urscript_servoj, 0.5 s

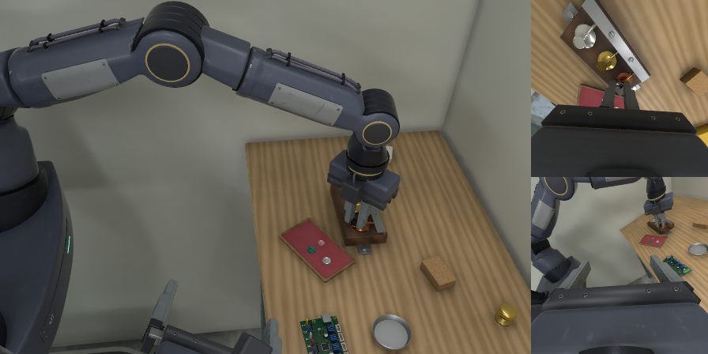R joints 19 26 -11 107 52 79 64, 423 -194 240, 13 93 -34, 89 -26 -38, 110. L joints -15 78 -22 38 2 69 54, 668 99 47, 0 0 -100, 71 -71 0, 14. Torso joints 538. Camera 437 -515 744, 8 72 -68, 99 -11 0
servoj([0.3375, 0.4539, -0.1970, 1.8644, 0.9155, 1.3767, 1.1088]) # right
rq_move(0) # right
servoj([-0.2641, 1.3618, -0.3887, 0.6576, 0.0395, 1.1999, 0.9347]) # left
rq_move(222) # left
set_torso([0.538])

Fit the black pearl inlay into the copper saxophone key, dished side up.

servoj([-0.2643, 1.3649, -0.3889, 0.6536, 0.0393, 1.2019, 0.9361]) # left
rq_move(187) # left
